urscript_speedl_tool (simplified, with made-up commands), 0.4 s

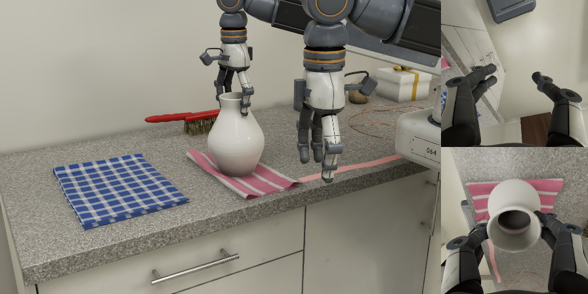R 26 311 1128, 0 100 0, -49 0 87, 60, tips 0 -40 145, 12 37 147, -12 37 147. L 146 292 714, 0 100 0, 13 0 -99, 60, tips 0 39 145, 12 -38 147, -12 -38 147. Camera 1390, -1 35 94, 100 3 0

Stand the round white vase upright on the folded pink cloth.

right: speedl(in_tool([-0.004, 0.000, 0.000, 0.00, 0.00, 0.00]), a=5)
right: rq_move(163)
right: set_thumb([0.000, 0.000, 0.000])
right: set_index([0.000, 0.000, 0.000])
right: set_middle([0.000, 0.000, 0.000])
left: speedl(in_tool([0.000, 0.000, 0.000, 0.00, 0.00, 0.00]), a=5)
left: rq_move(134)
left: set_thumb([0.000, 0.000, 0.000])
left: set_index([0.000, 0.000, 0.000])
left: set_middle([0.000, 0.000, 0.000])
